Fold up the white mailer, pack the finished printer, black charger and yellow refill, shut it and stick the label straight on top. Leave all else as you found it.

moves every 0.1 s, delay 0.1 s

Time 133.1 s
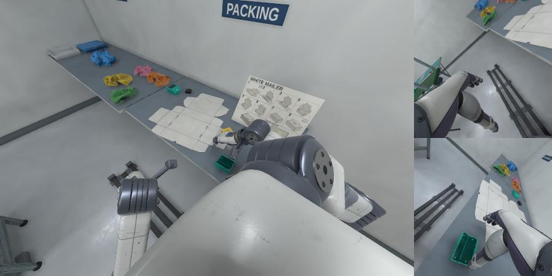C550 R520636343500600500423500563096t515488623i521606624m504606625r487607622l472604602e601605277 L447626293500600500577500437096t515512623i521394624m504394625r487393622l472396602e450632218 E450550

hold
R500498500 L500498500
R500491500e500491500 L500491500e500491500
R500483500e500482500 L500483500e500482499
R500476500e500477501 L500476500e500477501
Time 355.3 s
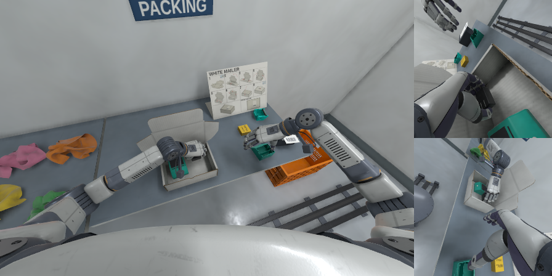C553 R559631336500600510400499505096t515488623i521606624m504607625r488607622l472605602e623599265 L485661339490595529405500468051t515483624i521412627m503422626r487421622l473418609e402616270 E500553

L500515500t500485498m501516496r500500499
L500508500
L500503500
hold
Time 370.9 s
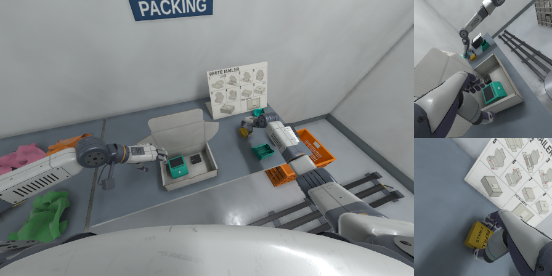C553 R560666389500600500468500595055t516512624i521581625m504582625r487582622l472578609e590613287 L448631313504599510410508458062t515492624i521414625m504414625r487414621l473411609e364575244 E500553

hold
R500488500
R501476499
R502466496500498500500
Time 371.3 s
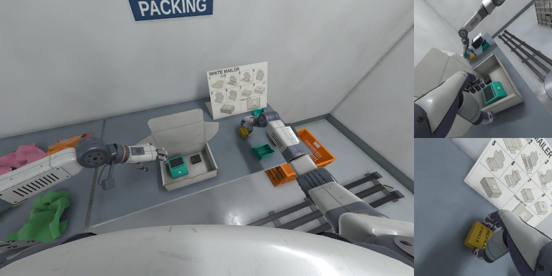C553 R560661389500600500468500595055t516512624i521581625m504582625r487582622l472578609e591612287 L448631313504599510410508458062t515492624i521414625m504414625r487414621l473411609e364575244 E500553

R503463489500496500500
R507461481500492500500
R509464472500488500500
R510471465500485500500
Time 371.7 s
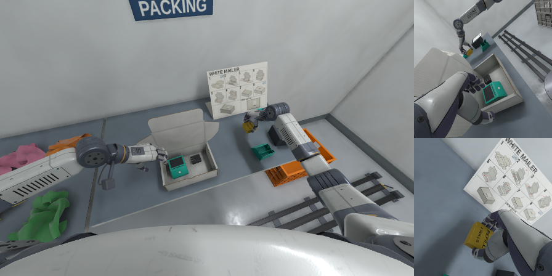C553 R562645381500600501458500591055t516512624i521581625m504582625r487582622l472578609e601609284 L448631313505599510410508458062t515492624i521414625m504414625r487414621l473411609e364575244 E500553

R511477461499483500500
R509484459499481500500
R507487459499481500500
R506492459499481501500
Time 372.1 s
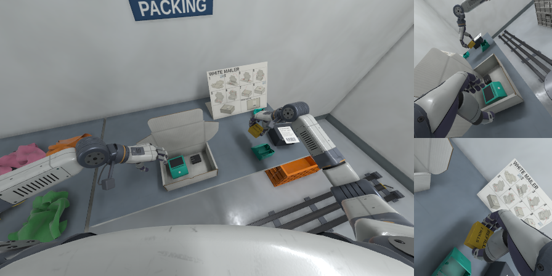C553 R566637363501600500434500575055t516512624i521581625m504582625r487582622l472578609e613606274 L448631313505599510410508458062t515492624i521414625m504414625r487414621l473411609e364575244 E500553

R505494461500481501500
R505496462500481500500
R504498465499483500500
R502499477499489500500
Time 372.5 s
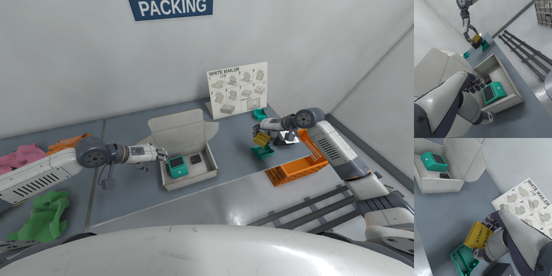C553 R568635349501600501419500558055t516512624i521581625m504582625r487582622l472578609e621602264 L448631313505599510410508458062t515492624i521414625m504414625r487414621l473411609e364575244 E500553

hold
R500500500
hold
hold
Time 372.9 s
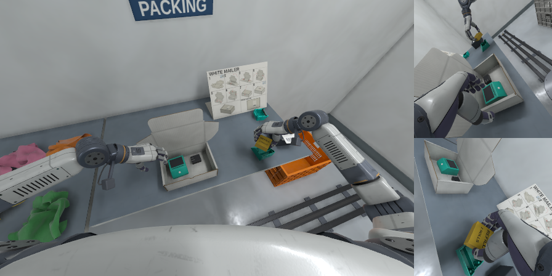C553 R568635347500600500417500555055t516512624i521581625m504582625r487582622l472578609e622601263 L448631313504599510410508458062t515492624i521414625m504414625r487414621l473411609e364575244 E500553

B501499505
B502496518
L499500501 B503491535
B503487550
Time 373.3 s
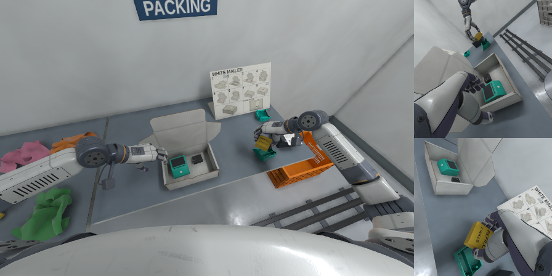C553 R568635347500600500417500555055t516512624i521581625m504582625r487582622l472578609e623601263 L448631313505599510410508458062t515492624i521414625m504414625r487414621l473411609e364575244 E500553

B503485559
B504485562
B503486559
B501488549
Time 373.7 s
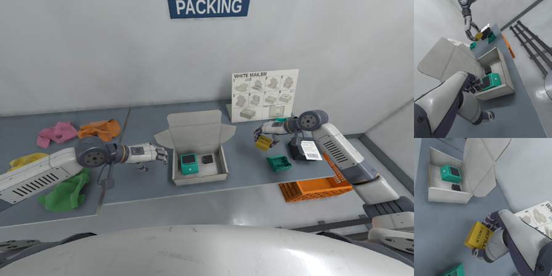C553 R568636347500600500417500555055t516512624i521581625m504582625r487582622l472578609e622601263 L447631313505599510410508458062t515492624i521414625m504414625r487414621l473411609e364575244 E500553

B501492534
B501496516
hold
hold
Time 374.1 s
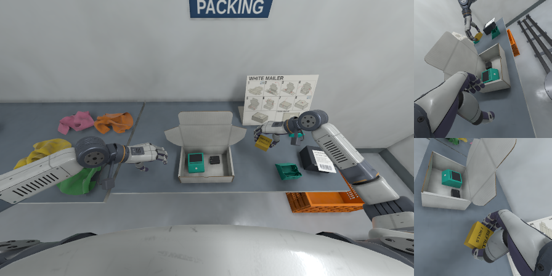C553 R568636347500600500417500555055t516512624i521581625m504582625r487582622l472578609e622601263 L448631313504599510410508458062t515492624i521414625m504414625r487414621l473411609e364575244 E500553

hold
hold
R491502488500497501500
R482505476500494502500
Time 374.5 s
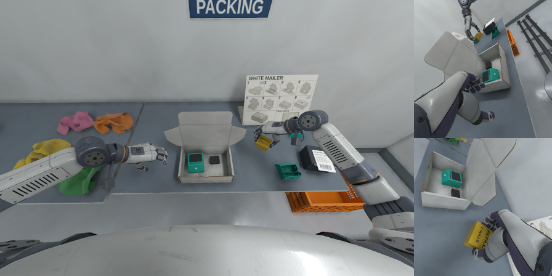C553 R567636345500600500416500554055t516512624i521581625m504582625r487582622l472578609e623601262 L448631313504599510410508458062t515492624i521414625m504414625r487414621l473411609e364575244 E500553

R473506468500491502500
R468505466500490501500
R461502469500489500500
R457498476499489500500
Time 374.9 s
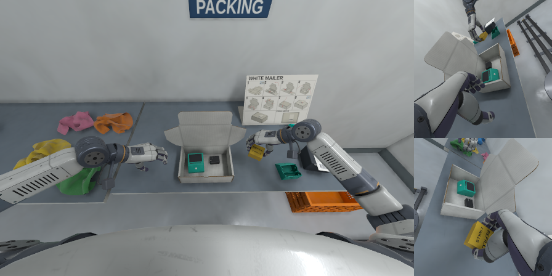C553 R554638332499600500409499542055t516512624i521581625m504582625r487582622l472578609e622603258 L448631313504599510410508458062t515492624i521414625m504414625r487414621l473411609e364575244 E500553

R453492485499489499500
R452488493498488498500
R450488496498486499500
R451491496499485500500t499516498i499491499r501497499
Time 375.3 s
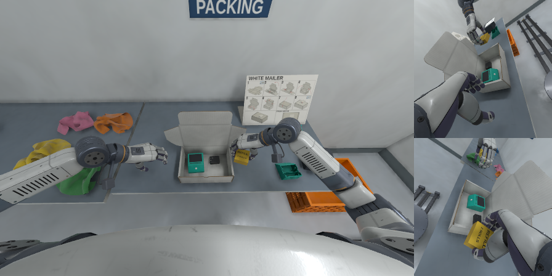C553 R534634327501600498403501525055t516512624i521581625m504582625r487582622l472578609e613609269 L448631313504599510410508458062t515492624i521414625m504414625r487414621l473411609e364575244 E500553

R455499492500484502500
R461507488501484503500
R467515489502486501500
R473517493502489499500
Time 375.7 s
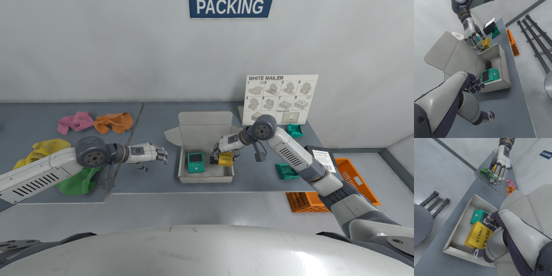C553 R516637323500600500400500501055t515512624i520581625m504582625r488582621l472578609e602613277 L448631313504599510410508458062t515492624i521414625m504414625r487414621l473411609e364575244 E500553

R484512497501494499500
hold
hold
hold
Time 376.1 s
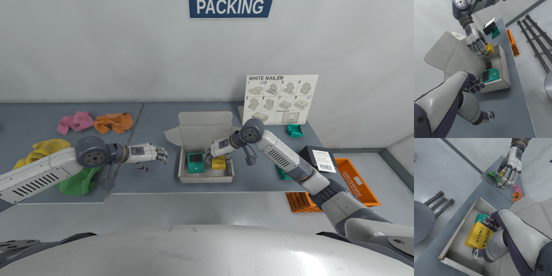C553 R513639322500600500400500497055t515512624i520581625m504582625r488582621l472578609e599614278 L448631313504599510410508458062t515492624i521414625m504414625r487414621l473411609e364575244 E500553

hold
hold
hold
hold
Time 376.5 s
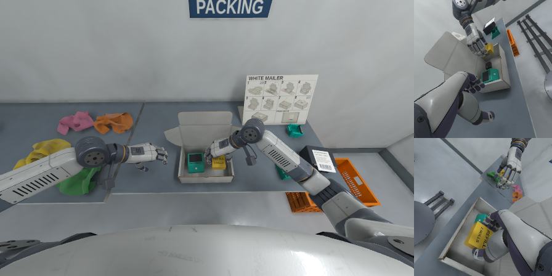C553 R513639322500600500400500498055t515512624i520581625m504582625r488582621l472578609e599614278 L448631313504599510410508458062t515492624i521414625m504414625r487414621l473411609e364575244 E500553

hold
R500515499500499500500
R500530500
R500540500
R500542500e495511485
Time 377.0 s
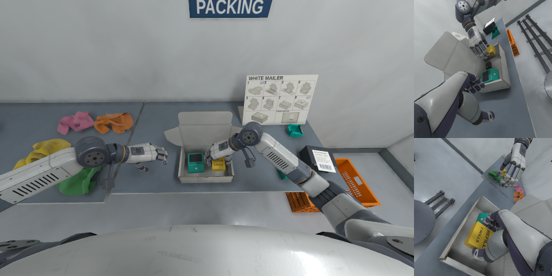C553 R513647322500600500400500497055t515512624i520581625m504582625r488582621l472578609e598616275 L448631313504599510410508458062t515492624i521414625m504414625r487414621l473411609e364575244 E500553

R500539499
R500531500
R500522500
R500515500
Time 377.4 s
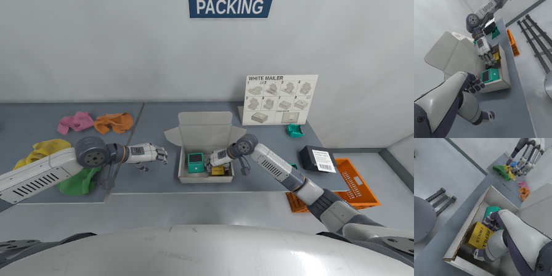C553 R514662322500600500400500497055t515512624i520581625m504582625r488582621l472578609e596620271 L448631313504599510410508458062t515492624i521414625m504414625r487414621l473411609e364575244 E500553

R500507500
hold
hold
Rt500508500i500496500m500498500r500499500
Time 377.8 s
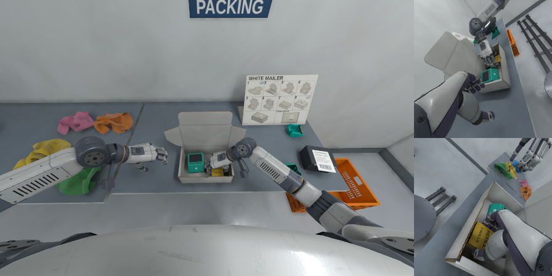C553 R514665322500600500400500497058t516510624i521582625m504582626r488582621l472578609e596620270 L448631313504599510410508458062t515492624i521414625m504414625r487414621l473411609e364575244 E500553

Rt501500500i501500500m500499500r500499500
R500500500t500498500i500502500m500502500r500502500l500502500
Rt500496500i500504500m500504500r500504500l500505500
Rt500493500i500508500m500508500r500509500l500512500
Rr500507500l500512499
Rt500497500i500504500m500504500r500504500
hold
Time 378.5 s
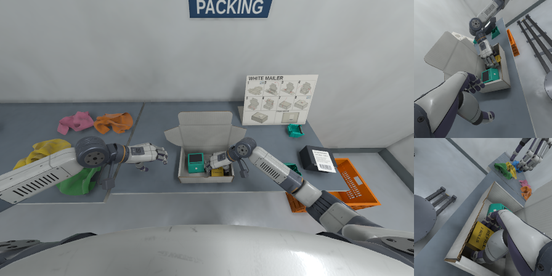C553 R514665322500600500400500497071t515503624i521590625m503590626r488590621l472590609e596620270 L448631313504599510410508458062t515492624i521414625m504414625r487414621l473411609e364575244 E500553

hold
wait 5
R500493500
R500480500
R500465501
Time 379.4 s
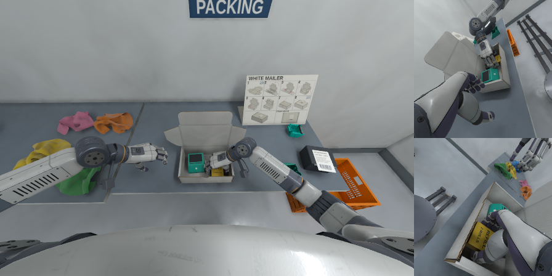C553 R513663322500600500400500497071t515504624i521590625m503590626r488590621l473589609e597619271 L448631313504599510410508458062t515492624i521414625m504414625r487414621l473411609e364575244 E500553

R500455501
R500455500
R500459500
R500470500
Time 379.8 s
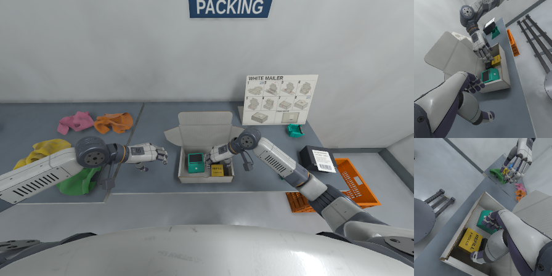C553 R513646322500600500400500497071t515504624i521590625m503590626r488590621l473589609e599615277 L448631313504599510410508458062t515492624i521414625m504414625r487414621l473411609e364575244 E500553

R500486500
hold
hold
R500500500
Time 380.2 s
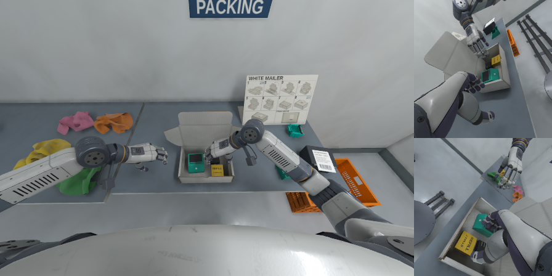C553 R514640322500600500400500497071t515504624i521590625m503590626r488590621l473589609e599615278 L448631313504599510410508458062t515492624i521414625m504414625r487414621l473411609e364575244 E500553

hold
Le502509496
Le506520492
Le509528490
Le512532489
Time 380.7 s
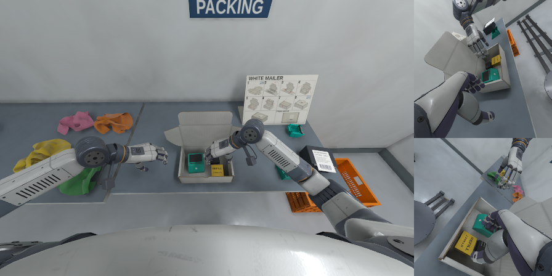C553 R514640322500600500400500497071t515504624i521590625m503590626r488590621l473589609e599615278 L448631313505599510410508458062t515492624i521414625m504414625r487414621l473411609e366582241 E500553

Le515535488
Le518537488
Le522539489
Le526541490
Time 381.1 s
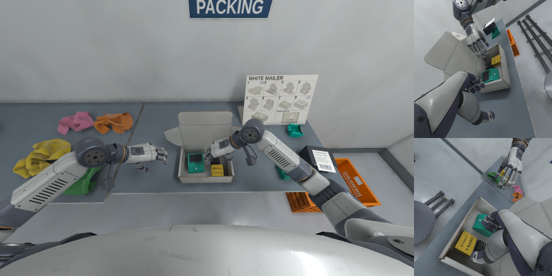C553 R514640322500600500400500497071t515504624i521590625m503590626r488590621l473589609e599614278 L448631313505599510410509458062t515492624i521414625m504414625r487414621l473411609e374597236 E500553

Le530540492
Le534540493
Le536537495
Le539535498
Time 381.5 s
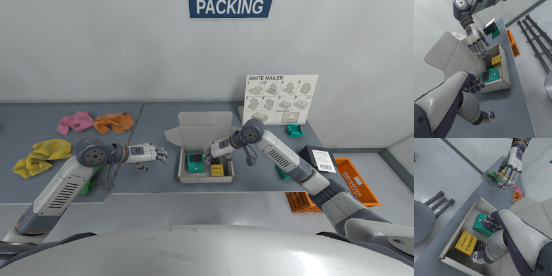C553 R514640322500600500400500497071t515504624i521590625m503590626r488590621l473589609e599615278 L447631313505599510410509458062t515492624i521414625m504414625r487414621l473411609e387613233 E500553

Le541533500
Le536526501
hold
hold
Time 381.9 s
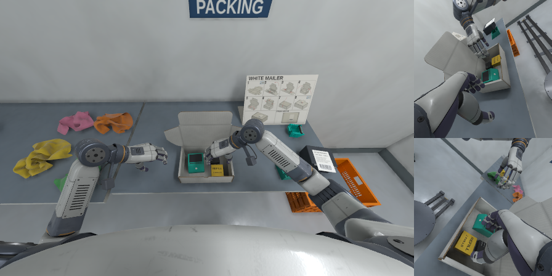C553 R513640322500600500400500497071t515504624i521590625m503590626r488590621l473589609e598615278 L447631313505599510410508458062t515492624i521414625m504414625r487414621l473411609e400624233 E500553

hold
hold
Lt516494501i501490499m500496501r500499500
Lt543470494i503472494m500481501r500489500l499497499
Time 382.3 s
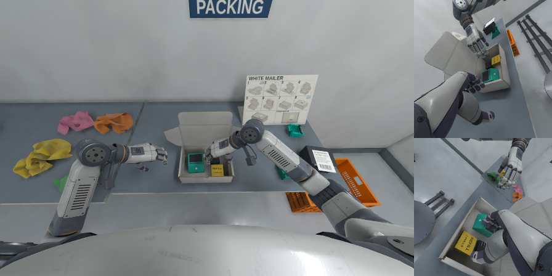C553 R514640322500600500400500497071t515504624i521590625m503590626r488590621l473589609e599615278 L447631313504599510410508458064t524489625i521409625m504412626r487413621l473411609e400624233 E500553

Lt554445478i504455482m500457495r499474498l495488495
Lt538428460i505457476m501448485r497458488l490475486
Lt503430454i503474482m501459481r496455479l489471479
Lt484453467i502489490m501479486r497473485l493480483
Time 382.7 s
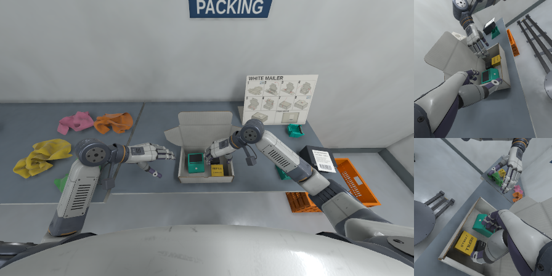C553 R514640322500600500400500497071t515504624i521590625m503590626r488590621l473589609e599615278 L448631313504599510410508458042t575419588i526363604m504360614r484372612l464388597e400624233 E500553

Lt482478486i501493493m500490491r499489491
Lt490494498m500493494r499494493l499496495
R502498500500501500500t500505500i500495500m501495500r500495500l500497500 L501499499t496498501m500494495
R510486502500503501500l500497500 L503491496498502499500m500496496l499498498
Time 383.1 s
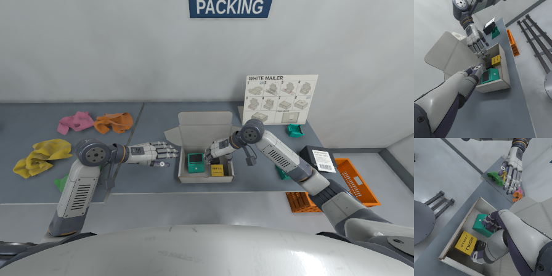C553 R514639322500600500400500498067t515506624i521587625m504587626r488588621l473586610e599614278 L448630312505599510410508458030t557397575i527357597m504347603r482356598l461378586e400624233 E500553

R520472503499506502500t500501500i501500500m500499500 L506481492496504497500
R529462505499509503500t500506500i500498500m500499500l499502499 L508475489494505496500e497498518
R536460506499511504500t499500500i500499500 L510474489493506495500t501500499
R540461507499512504500t500506500i500496500m500497500e527484488 L513474491492506494500t500500499e494495524
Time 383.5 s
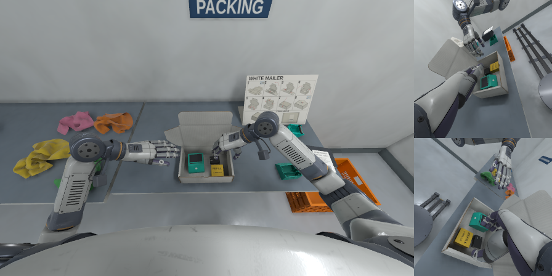C553 R525626324496600499400496509061t515510624i521585625m504586626r488585621l474583611e608609276 L451621309510599502408511463030t556396575i527356597m504347602r482356598l460377585e399623240 E500553

R543465508498512504500t500499500i500499500m500498500 L514474494491505494500e486488526
R547471509498512504500 L516474500491504493500e490488530
R550476511499513505500 L517474506491503493500e501493534
R552483514499513505500 L519476514493500494500e510498535
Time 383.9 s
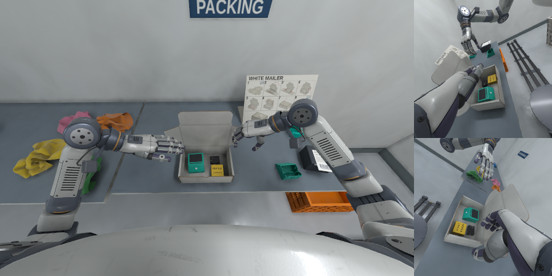C553 R544613328489599499404490527060t515510624i521584625m504584626r488585621l473583611e620601268 L458610308520597489407515468030t556396574i527356597m504347602r482356598l460377585e396619252 E500553

R553489517499513506500 L520477519496497495500e512498535
R551495523498515507500 L520478522499494496500
R545499528498516508500 L520478522500493498500
R530500532498516509500 L520478522502492499500
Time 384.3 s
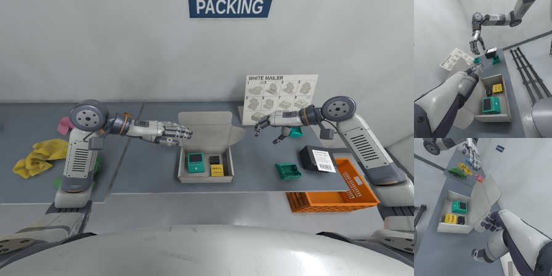C553 R564609338479598500414481547060t515509624i521584625m504584626r488585621l473583611e626597260 L466601316526596488410519461030t556396574i527356597m504347602r482356598l460377585e401617267 E500553

R515501535497516509500 L520478523503491499500
R500498536496516509500 L521480523503490498500
R488496536496516509500 L520484523502490497500
R478496535496517509500 L518491525500492495500
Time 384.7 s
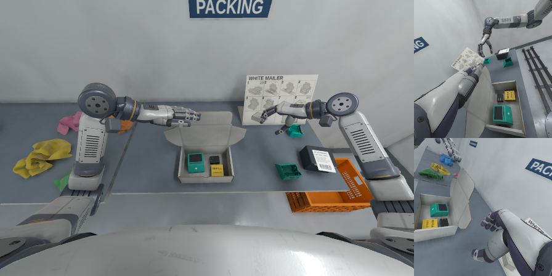C553 R564608354464593501432473569060t515509624i521584625m504584626r488585621l473583611e622600265 L476592327530595495417523449030t556396574i527356597m504347602r482356598l460377585e406614278 E500553

R473498533495517509500 L515498526498494493500e519505509
R473503529495517508500 L512506525496495491500
R475508526495517507500 L510511524496496490500
R480517521494516505500 L507516521496497491500
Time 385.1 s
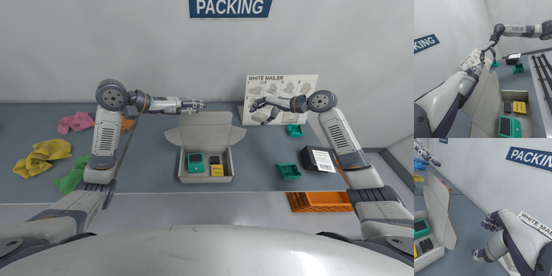C553 R553610366454589503454473585060t515509624i521584625m504584626r488585621l473583611e614605273 L481594338542590492424530442030t556396574i527356597m504347602r482356598l460377585e413617280 E500553

R485521516495514504500 L504517517496498492500
R492516509497508502500 L502512509
L501504503
hold
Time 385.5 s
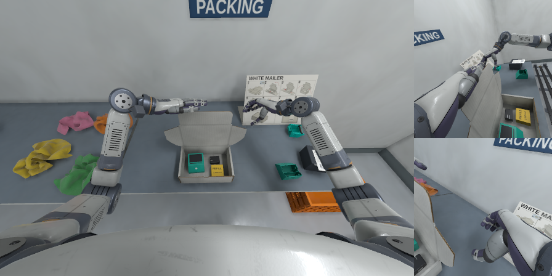C553 R550616370453588504464476590060t515509624i521584625m504584626r488585621l473583611e610608274 L482598341547588490427532440030t556396574i527356597m504347602r482356598l460377585e416619278 E500553

L500500499500500500500
L500500500
L500504497499500500500
L500511491497500500500
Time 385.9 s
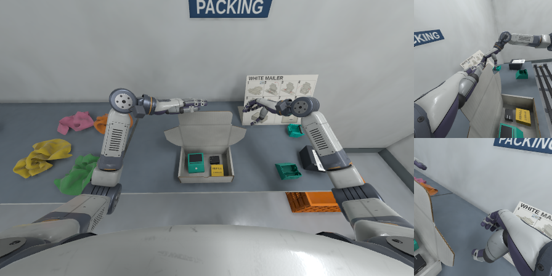C553 R550615369453588504464476590060t515509624i521584625m504584626r488585621l473583611e610608274 L483599341547588489427532440030t556396574i527356597m504347602r482356598l460377585e416619278 E500553

L500515482
L500512475500500500500
L501509471503500500500
L501509468506500500500e496513466
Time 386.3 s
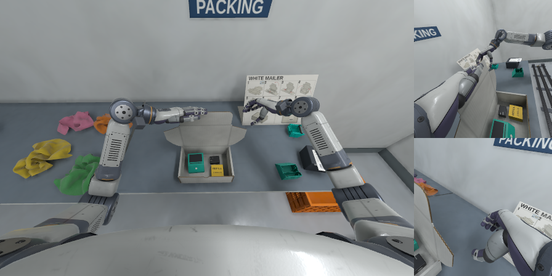C553 R550615369453588504463476590060t515509624i521584625m504584626r488585621l473583611e610608274 L483604332547587489427532440030t556396574i527356597m504346601r482356598l460377585e414623269 E500553

R500500500500501500500 L501511466509500500500e496514460
L501513466510500501500e495512455
L501515473512500501500m500502502e496510456
L500515483515500501500m500502503e498507459
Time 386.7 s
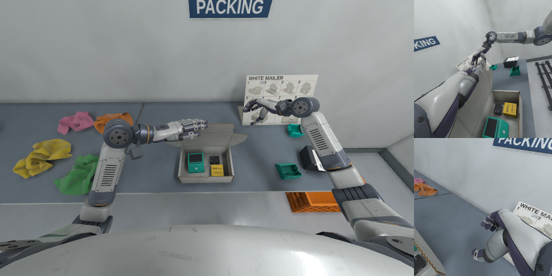C553 R550615370453588505464476590060t515509624i521584625m504584626r488585621l473583611e610608274 L483609319547588503427540445030t556396574i527356597m504345600r482356598l460377585e412628251 E500553

L500515494517500501500l500500499e500506464
L500513502517501500500m500503503e502503470
L500514510518501500500m500502503e504503477
L500515518518500501500m500503503l500500501
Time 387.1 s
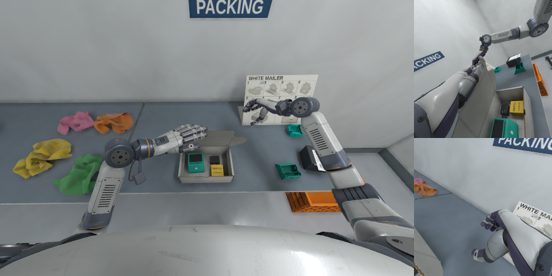C553 R550615370453588505464476590060t515509624i521584625m504584626r488585621l473583611e610608274 L483614320547585525427553457031t556396574i527356597m504344599r482356598l460377584e413630238 E500553

L500513518514499501500m500505505l500499500
L500510511m499507508r500501501l500501501
L500509506500500501500l500502502
Lr500500501
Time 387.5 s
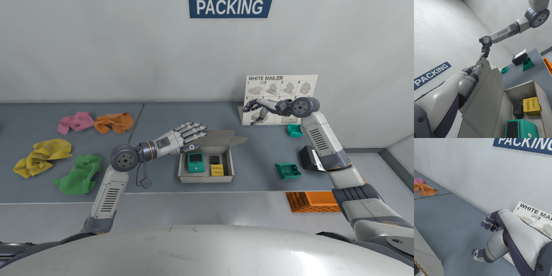C553 R550615370453588505464476590060t515509624i521584625m504584626r488585621l473583611e610608275 L483615324546580538427559465031t556396574i527356597m505344599r483355597l460377585e414631235 E500553

hold
L500507503498500501500m498506507r500501502
L500509505503500501500m498507508
L499512508509500501500m498507508
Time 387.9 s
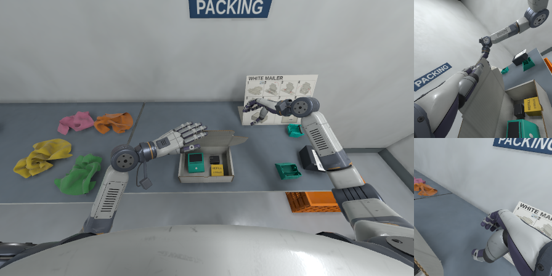C553 R550615370453588505464476590060t515509624i521584625m504584626r488585621l473583611e610608275 L483615325547578541427560468030t556396574i527356597m505345600r483353595l460377585e414631234 E500553

L499515511513500502500m498507508r499503504l501500500
L499517512512500502500
L499515510506500502500m499508509r499504505
hold
